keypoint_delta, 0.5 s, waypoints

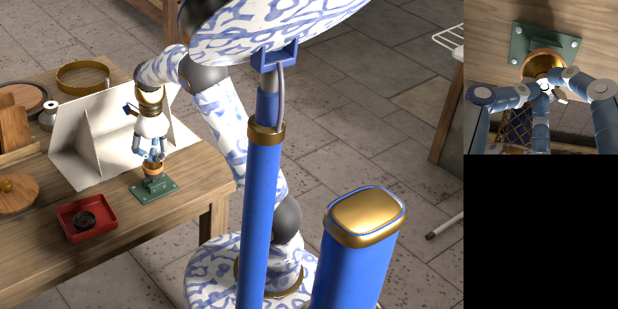R -162 1047 1290, 1 100 -1, 93 -1 36, 9, tips 0 -9 142, 22 3 147, -5 3 141. Base. Camera 1968, 3 62 78, 100 -4 0

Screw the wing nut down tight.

R499501502505500502496500498t500513492i464489478m517491487 B500500500
